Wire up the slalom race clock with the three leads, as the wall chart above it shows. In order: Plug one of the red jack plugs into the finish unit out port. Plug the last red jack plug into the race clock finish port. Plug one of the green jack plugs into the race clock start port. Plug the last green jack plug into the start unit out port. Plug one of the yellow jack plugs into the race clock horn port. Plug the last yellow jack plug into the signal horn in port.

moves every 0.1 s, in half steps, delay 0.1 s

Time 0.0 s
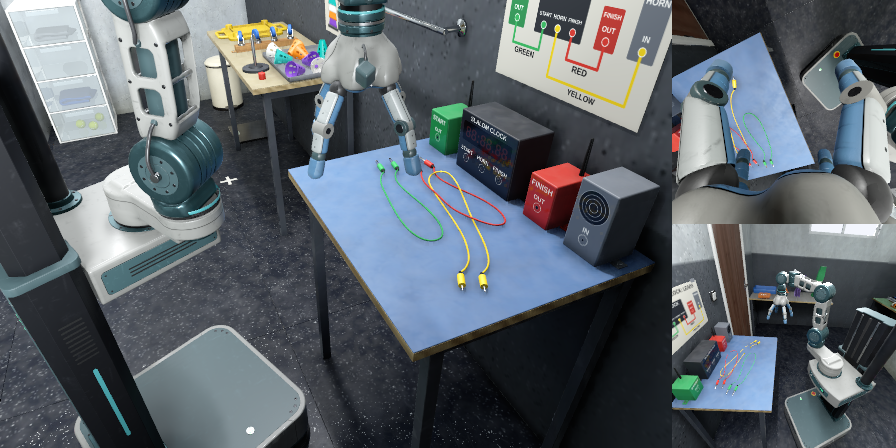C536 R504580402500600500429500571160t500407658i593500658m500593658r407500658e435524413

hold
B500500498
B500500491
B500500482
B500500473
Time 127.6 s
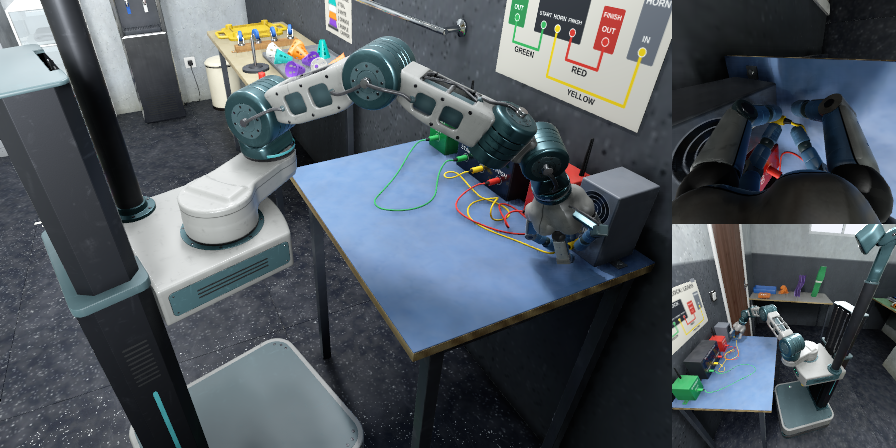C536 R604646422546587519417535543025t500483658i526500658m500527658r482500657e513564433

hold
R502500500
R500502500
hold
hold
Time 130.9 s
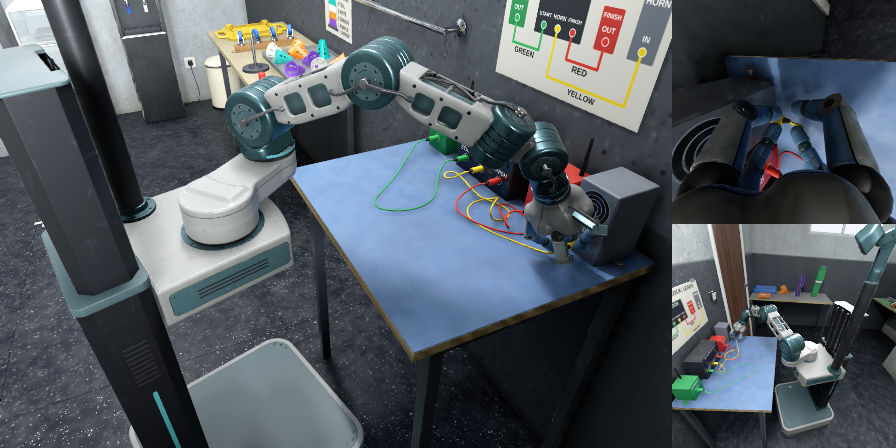C536 R604646422546587519417535543024t500483658i526500658m500527658r482500657e512564433

hold
R504502502
R504498502
R504498502
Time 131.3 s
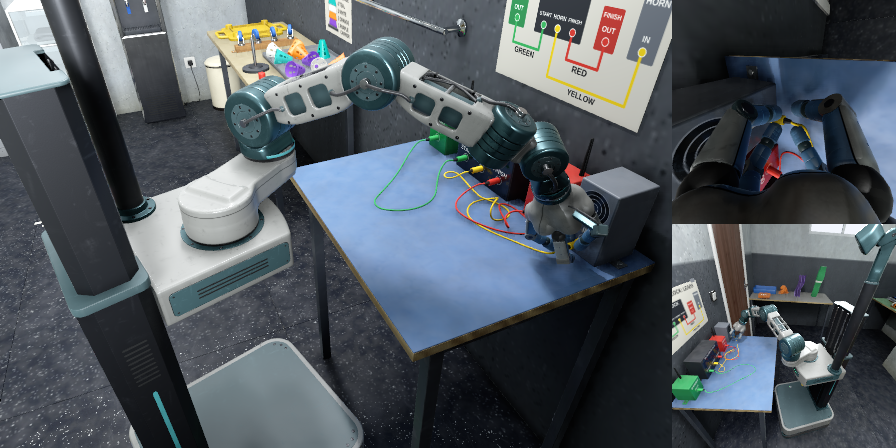C536 R604646422546587519417535543024t500483658i526500658m500527658r482500657e512564433

R502500500
R500502498
hold
R500502500
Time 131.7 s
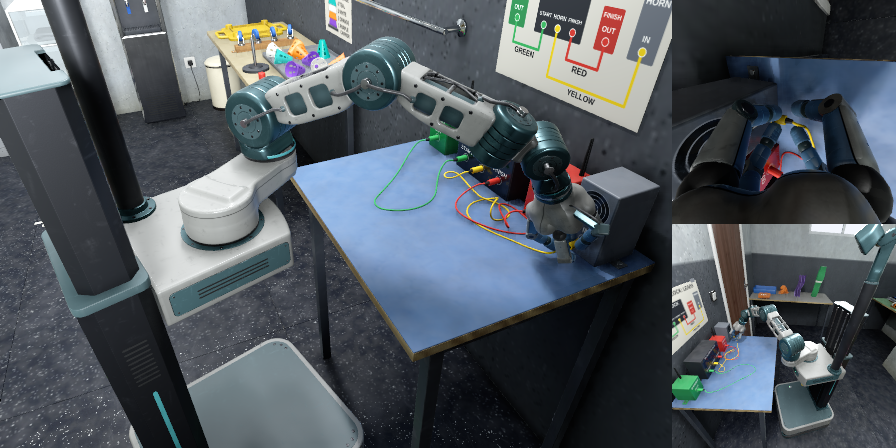C536 R604646422546587519417535543025t500483658i526500658m500527658r482500658e513564433

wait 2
R492502496
R484502494
R480498492
R480490492
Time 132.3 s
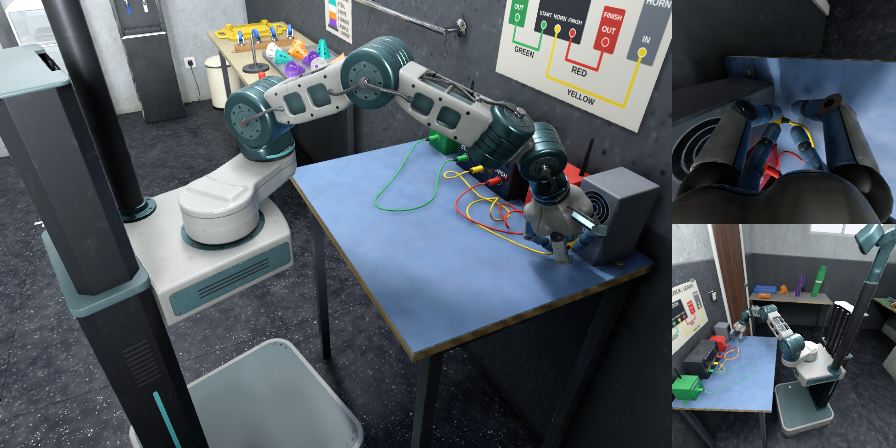C536 R603646422546587519417535543025t500482658i526500658m500526658r481500658e511564433

R476474490
R472460488
R474456490
R480464492
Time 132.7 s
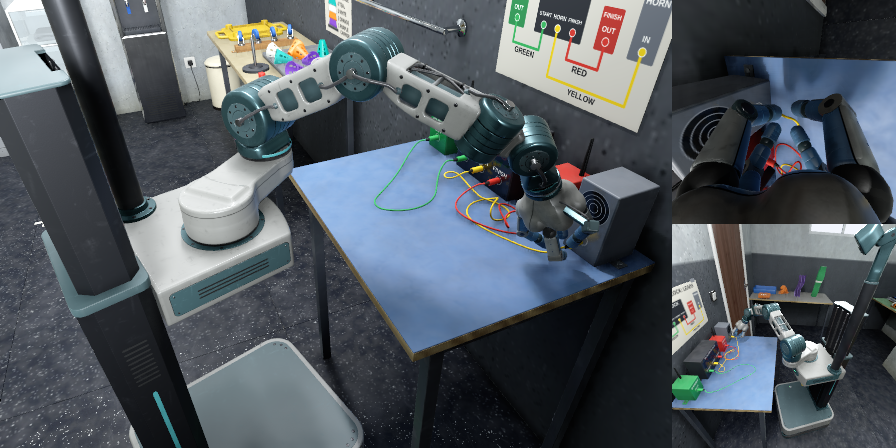C536 R597641419547586519417536543025t500483658i526500658m500526658r481500658e507559433

R490480494
R496494498
hold
hold
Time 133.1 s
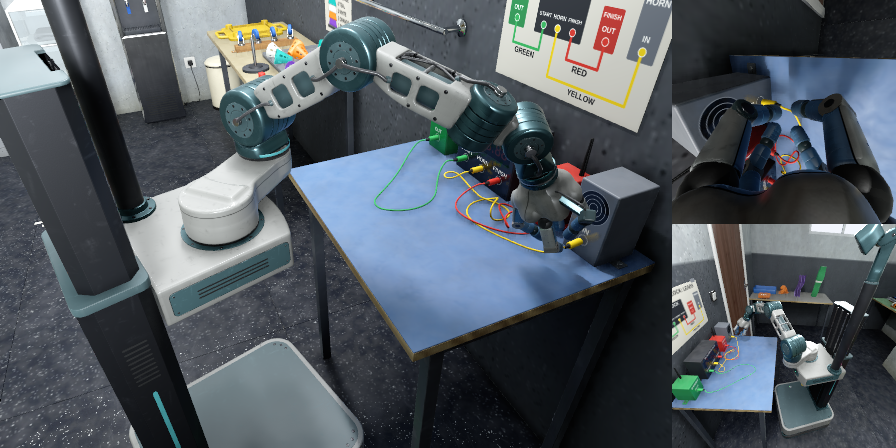C536 R595636418546587519417535543025t500483658i526500658m500526658r481500658e504556433

R508514504
R516528508
R518536510
R516536508e514530500
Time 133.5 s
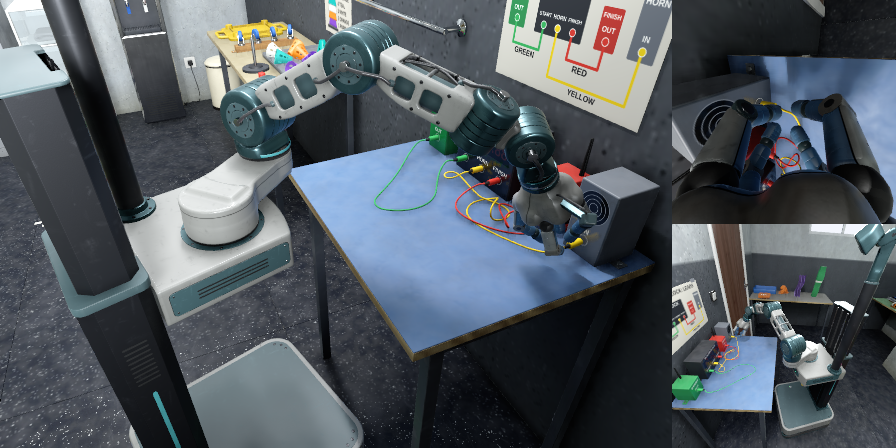C536 R597640419546587519417535543025t500483658i526500658m500526658r481500658e507559433

R512530504
R508524504
R508514504
R510506504
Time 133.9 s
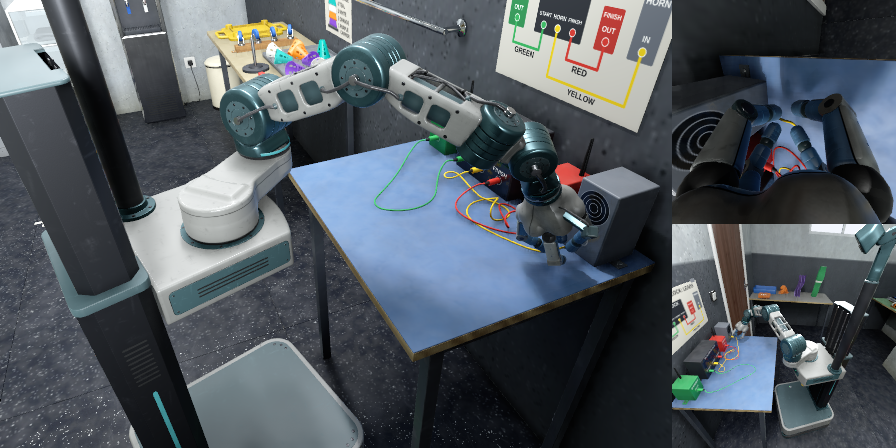C536 R599646420546587519417535543025t500483658i526500658m500526658r481500658e509563433

R512500504
R512500504
R514500506
R516500508r499500501
